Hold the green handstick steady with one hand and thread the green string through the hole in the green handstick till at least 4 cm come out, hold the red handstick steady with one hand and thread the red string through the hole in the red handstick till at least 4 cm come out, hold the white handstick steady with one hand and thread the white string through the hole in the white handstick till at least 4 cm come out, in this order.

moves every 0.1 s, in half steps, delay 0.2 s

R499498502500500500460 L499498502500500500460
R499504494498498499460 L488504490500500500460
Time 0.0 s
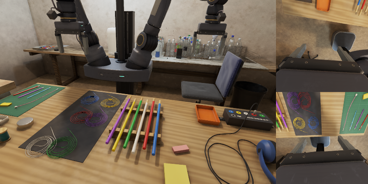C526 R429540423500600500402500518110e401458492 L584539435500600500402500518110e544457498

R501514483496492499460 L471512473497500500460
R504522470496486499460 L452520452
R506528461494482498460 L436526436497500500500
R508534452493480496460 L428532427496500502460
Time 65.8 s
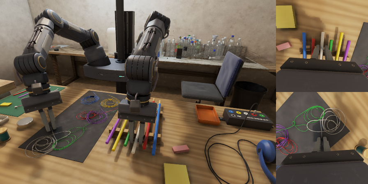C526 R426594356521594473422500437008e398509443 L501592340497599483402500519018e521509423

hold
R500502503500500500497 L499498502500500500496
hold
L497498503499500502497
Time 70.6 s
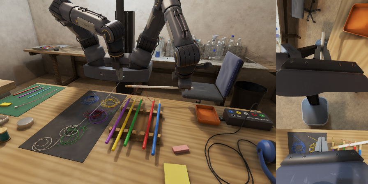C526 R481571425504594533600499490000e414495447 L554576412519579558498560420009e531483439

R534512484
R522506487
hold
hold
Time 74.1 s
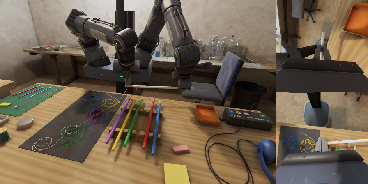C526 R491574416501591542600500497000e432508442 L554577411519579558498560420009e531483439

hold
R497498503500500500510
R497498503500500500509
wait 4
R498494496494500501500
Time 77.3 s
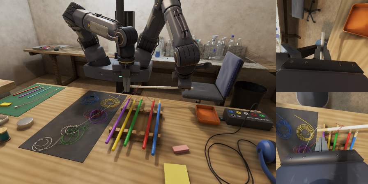C526 R490577402500600510600501497000e430503444 L554577412519579558498560420009e531483439

R498502462
R498502475
R498500490
hold
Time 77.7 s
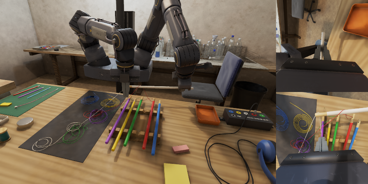C526 R490578391500600510600500497000e437511443 L554577411519579558498560420009e531483439

hold
hold
hold
hold
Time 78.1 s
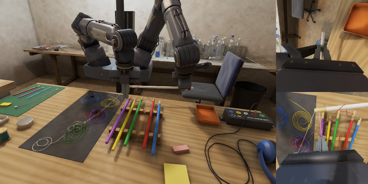C526 R490578390500600510600501497000e438512443 L554577412519579558498560420009e531483439

hold
hold
hold
hold
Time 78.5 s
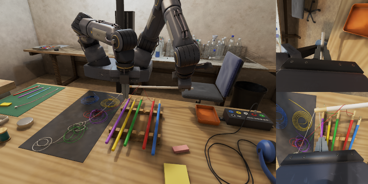C526 R490578390500600510600501497000e438512443 L554577411519579558498560420009e531483439

R497498500501508498500 L501506480497508503500
R493496499501518498500 L505514457495518506500
R488496498501528498500 L505520434492528509500
R487494500503534497500 L503522422490534512500
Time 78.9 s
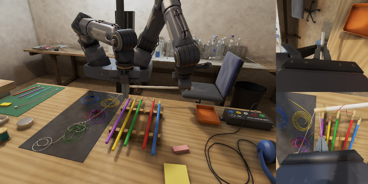C526 R490578390500600510600500495000e438512443 L554577410520579557496559420009e531484439

R489494504503538497500 L495522418490536512500
R489494504503538497500 L491522417490536512500
R489494507501538496500 L485520418490536512500
R488494508501536496500 L480518421490536512500
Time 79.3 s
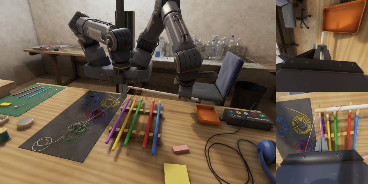C526 R488577389504599511596499473000e434511442 L555582394525584548473553420009e531491433

R488492511503538497500 L472516422490538512500
R491492511503538497500 L466514425488538511500
R493492512503536497500 L464510431488536511500
R494494516503536497500 L458508431488536514500
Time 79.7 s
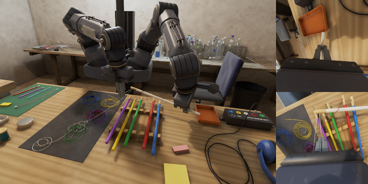C526 R486576390510599510585497447000e428507442 L551586377528589535448545427009e529500428

R495494519503538497500e471486504 L454506433488536514500
R496494520504538495500 L452504439490536512500
R496494520504536495500 L447500445488536511500
R501492521503536497500 L441498449490538512500
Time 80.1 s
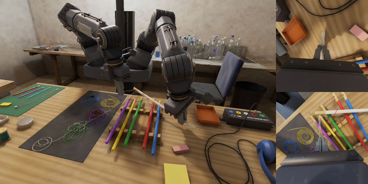C526 R485575393514599509568497426000e423502444 L543588362527594521427534440009e526507424

R502494523503538497500 L442494454490538512500
R503496521503536497500 L440494460490536512500
R506498524503536497500 L437492466488536514500
R509498526501536496500 L435490469488536514500
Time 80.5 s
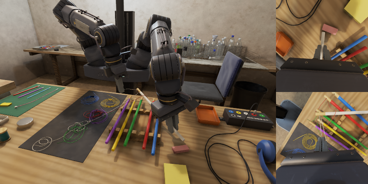C526 R485574396519598506545497411000e419498446 L532589351522597507411523460009e522511423

R509498526501538496500 L435486475490536512500
R511500525503538497500 L433484481488536511500
R515500526503536497500 L433484486490536512500
R518502525503536497500 L435482490490536512500
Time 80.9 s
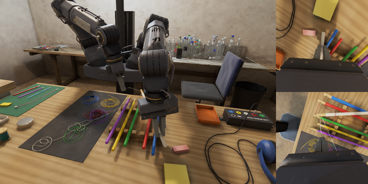C526 R487574401523597502520497402000e417492449 L519587343513599495402512484009e519511423

R519506524503536497500 L440482497490534512500e509484505
R519514521503532497500 L446488502491530511500
R520528514501522498500 L469512503494522508500
R516544508501512498500 L487536503496514505500
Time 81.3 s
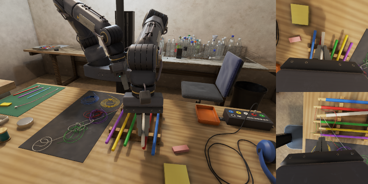C526 R490576406525597498493499400000e419488452 L505584341502599486400504509009e519506424

R510546503 L499542502
R503534503 L499532502
R499516502 L497516503
R497506503
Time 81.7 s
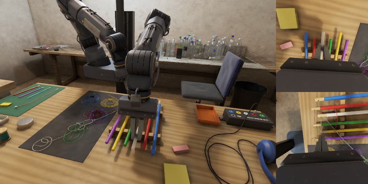C526 R494583407525597496482501402000e423490450 L502589340497598483402500520009e521507424

hold
hold
hold
hold
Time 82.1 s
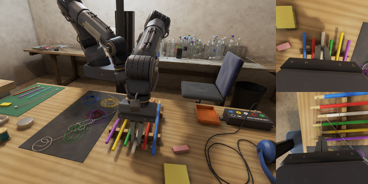C526 R494586407525597496483501402000e423491450 L501592340497598483402500520009e521508423

R497498503500502500510 L500498503500500500509
R497498503500502500509
hold
hold
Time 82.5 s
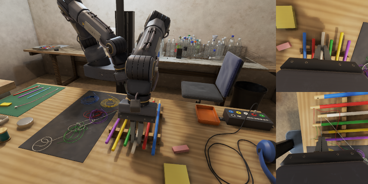C526 R494586407525597496482501402000e423491450 L501592340497598483402500520009e521509423

R499498502
hold
R499494502 L497494503
R492476504 L497472503
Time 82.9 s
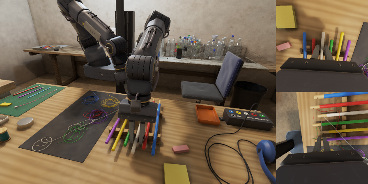C526 R494586407525597496482501402008e423491450 L502592340497598483402500520018e521509423

R482454509499500502540 L500448503
R461440519501500508540 L506422508
R442434529501498514540 L516410516500500500540
R428432536503498518540 L532408527500500500540
